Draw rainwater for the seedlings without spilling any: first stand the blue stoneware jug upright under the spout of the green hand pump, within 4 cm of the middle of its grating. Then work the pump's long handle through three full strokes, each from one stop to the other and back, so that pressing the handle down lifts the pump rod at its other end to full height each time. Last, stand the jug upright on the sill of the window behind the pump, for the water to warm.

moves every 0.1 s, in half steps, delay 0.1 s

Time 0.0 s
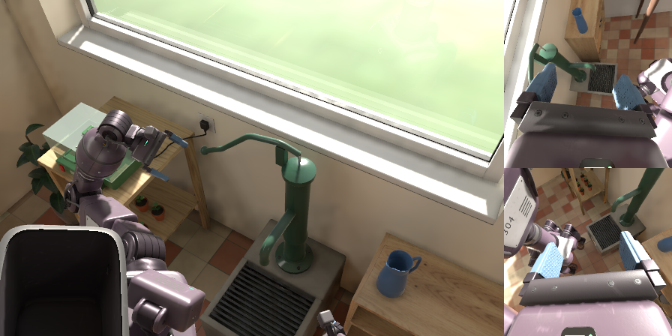C550 R515746337452554569581497558094e532788251 L437727449580556479453538421094e355775459

hold
L504508502
L508520506
L518542511500498503500
L528566515497496506500
L542588519497496506500
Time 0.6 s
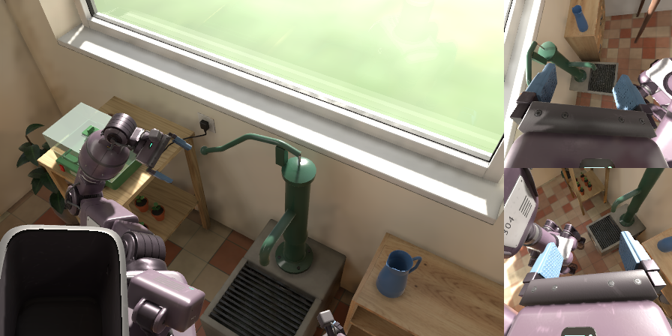C550 R515746337452554569581497558094e532788251 L440733450580557479453538420094e355778458

L549600521498496507500
L557602521497494508500
L560602518497494508500
L567598514497492508500
L573596512498492510500
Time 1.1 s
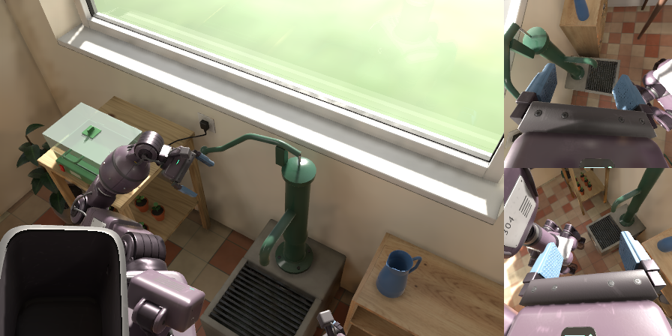C550 R515746337452554569581497558094e532788251 L453758455577561481454532417094e357789453

L579590509497492511500
L583586505497494511500
L591578501497492511500
L595572497498492510500
L599564493497492508500
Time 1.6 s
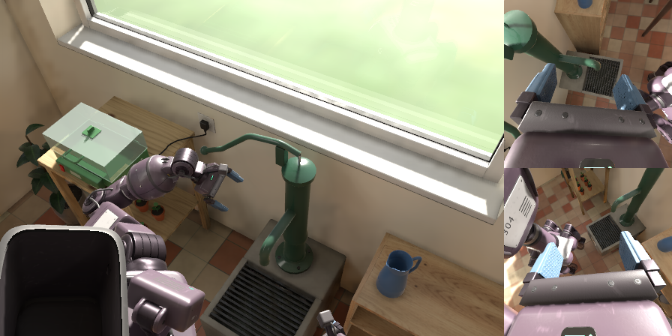C550 R515746337452554569581497558094e532788251 L474779457572567483456525414094e365791459

L602558490495492510500
L607550486497492511500
L608544482497492511500
L611536479497492511500
L613530478497490511500
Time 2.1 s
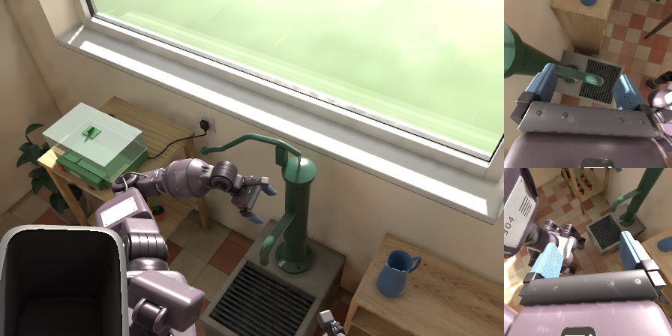C550 R515746337452554569581497558094e532788251 L500792453567573484460518410094e386788473

L613522475498490510500
L610516472497492508500
L607510472497492508500e625474518
L606508474497492508500
L606506474497492508500
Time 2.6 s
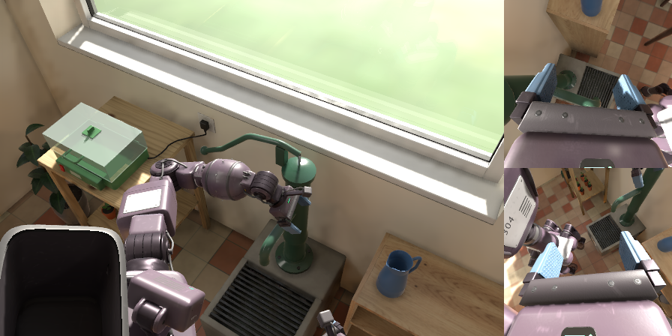C550 R515746337452554569581497558094e532788251 L528798446562578486464512407094e417782481

L609508471497492508500
L615506468497492508500
L616506467495492510500
L616506467495492510500
L615512468495492510500
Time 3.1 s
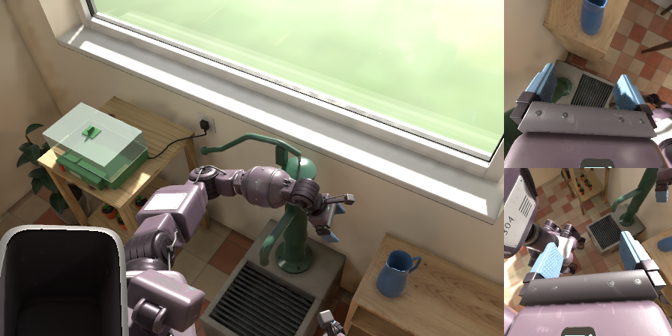C550 R515746337452554569581497558094e532788251 L556800439556582487469506405094e449786476

L615518471495492507500
L612528471495494507500
L605538472497494506500
L592550476498494504500
L572554483500496503500
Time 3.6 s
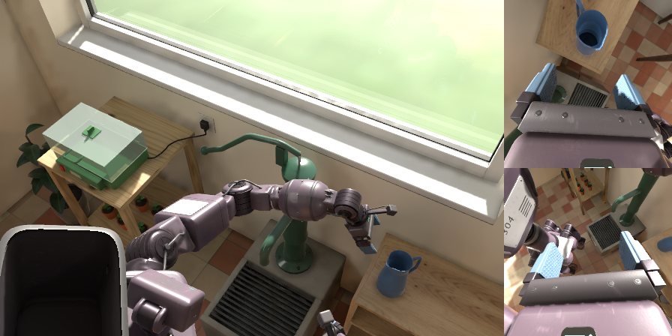C550 R515746337452554569581497558094e532788251 L583807431551585486473501404094e476788461

L546544491
L524528497
L508512500
hold
L501502501
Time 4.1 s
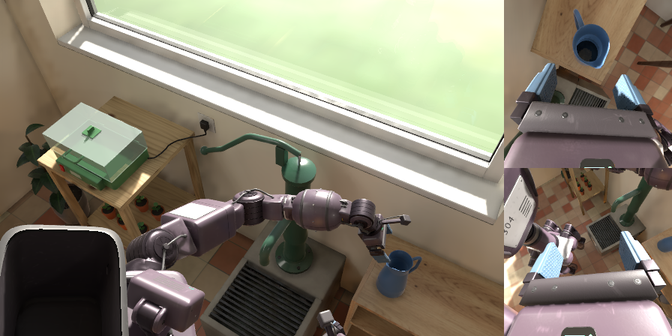C550 R515746337452554569581497558094e532788251 L591815428550586487474500403094e484790453

hold
hold
L503506500
L509516498
L519534494
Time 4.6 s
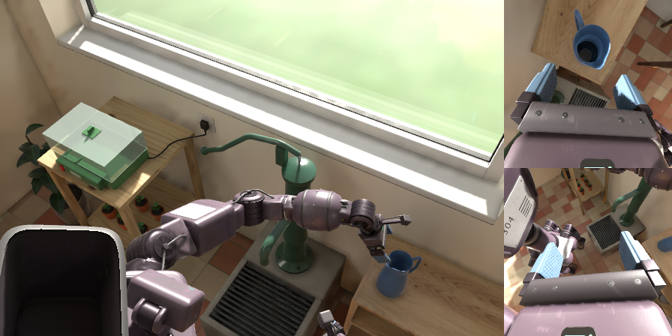C550 R515746337452554569581497558094e532788251 L592816429550586487474500403094e484790452

L529550490
L534562490
L537564490
L536564489
L535560487
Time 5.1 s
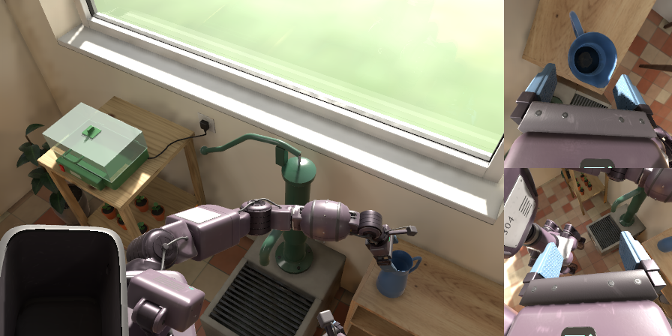C550 R515746337452554569581497558094e532788251 L600829426550586487474500403094e489793445

L527550491
L520532495
L510516499
hold
hold
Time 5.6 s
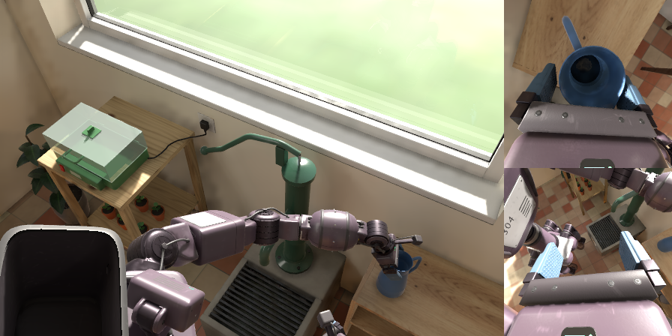C550 R515746337452554569581497558094e532788251 L605839425550586487474500403094e495793437

L500500500500500500460
L500500500500500500460
L500500500500500500460
L500498500500500500460
L500500500500500500460
L500500500500500500490
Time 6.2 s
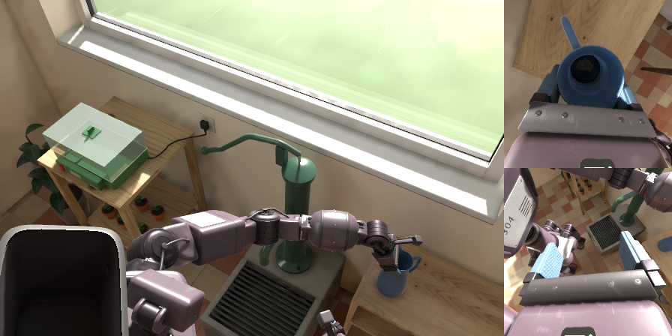C550 R515746337452554569581497558094e532788251 L605839424550586487474500403075e495793436

L500500500500500500490
L500500500500500500490
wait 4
L501486501
L497468500
L485440495500502500500e486496526
L462422486499508499500
L427438477499514499500
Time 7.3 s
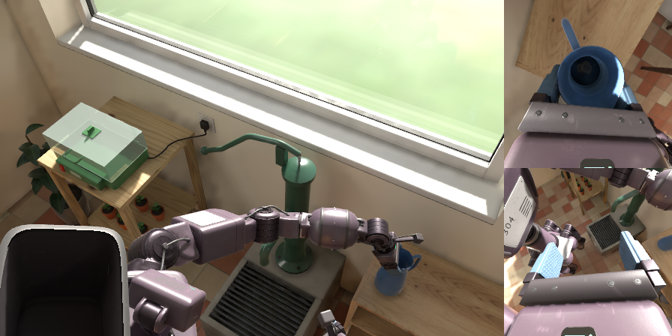C550 R516746337452554569581498558094e532788251 L604834424549586487474500403075e494793439

L399470470500520500500
L380498464499524501500
L380504461499526501500
L379506462499524501500
L379506462500524500500e419524545
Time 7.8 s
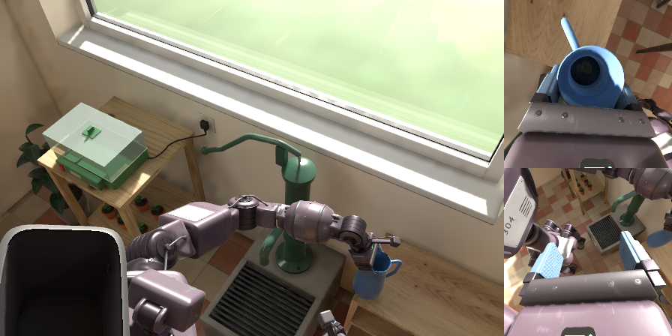C550 R516746337452554569581498558094e532788251 L580826417547586479459500409074e477798454

L379506462500526500500e418520540
L379508462500526500500e420514538
L380506464497524500500e420504538
L377510463497524500500
L380516469499522501500
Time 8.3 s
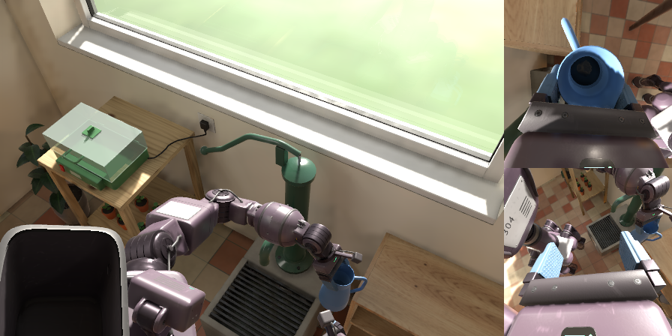C550 R515746337452554569581497558094e532788251 L551828408541586470441500419074e457801464

L379528475500520500500
L385542484500518500500
L389556491499514501500
L398568501499510501500
L406578510
